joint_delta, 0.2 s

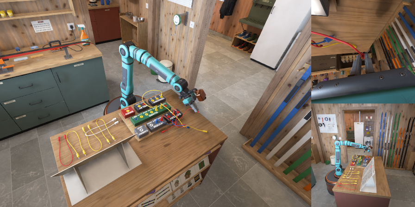R joints -38 1 104 6 29 -8, 656 471 119, 54 48 -69, -66 75 0, 12. Base. Camera 1442 -65 979, -71 20 -67, 23 97 4

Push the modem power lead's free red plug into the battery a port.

R511509418519702441488 B500500500
